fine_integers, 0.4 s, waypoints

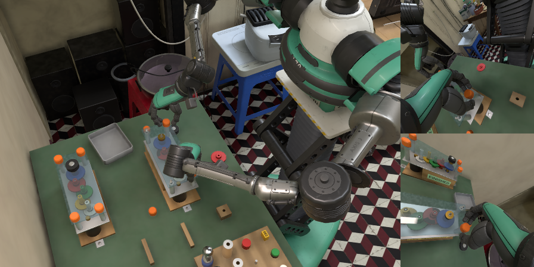R 426 -166 144, 1 2 -100, 89 -46 0, 27, tips 15 26 124, 24 68 125, 7 68 125, -10 41 66, -22 40 59. L 427 39 142, -1 0 -100, 54 84 0, 27, tips 15 -26 124, 24 -68 125, 6 -67 125, -10 -41 62, -22 -40 56. Base. Camera 664 627 1085, -26 -58 -77, -91 41 0
42612,-16571,14383,-26784,-16231,-267,2705,1540,2581,12379,2425,6765,12476,661,6806,12513,-980,4069,6582,-2154,3952,5928,42688,3865,14218,-8794,-30080,41,2693,1475,-2562,12409,2377,-6795,12512,625,-6715,12460,-1017,-4099,6182,-2179,-3992,5595,0,0,0

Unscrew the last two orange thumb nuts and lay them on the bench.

42590,-16515,14330,-29916,-9418,-192,2018,1540,2880,12379,2326,6466,12477,661,6306,12513,-982,4078,6531,-2136,3953,5931,42736,3657,14293,-15747,-27081,90,1936,1475,-2962,12409,2377,-6395,12512,626,-6368,12462,-1017,-3999,6582,-2079,-3892,5995,-75,43,8
